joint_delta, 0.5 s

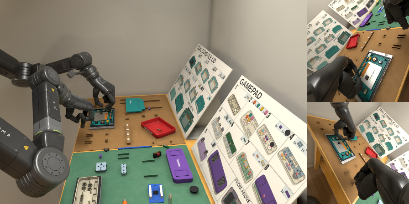R joints 40 15 -64 125 13 -105 59, 356 12 65, 0 0 -100, 98 22 0, 0, tips 21 44 80, 17 47 124, 6 43 74, -10 40 66, -22 38 60. L joints 32 41 -33 106 56 -71 -7, 472 185 38, 0 0 -100, -72 69 0, 4, tips 17 -33 107, 18 -61 108, 6 -43 74, -10 -40 66, -22 -39 59. Torso joints 333. Base. Camera 279 -889 538, 33 85 -41, 93 -36 -1

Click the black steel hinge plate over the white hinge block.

Rt501501500i500500500m500500500r500500500l500500500 L450477510589304443772501t500500500i500500500m500500500r500500500l500500499 B500500500
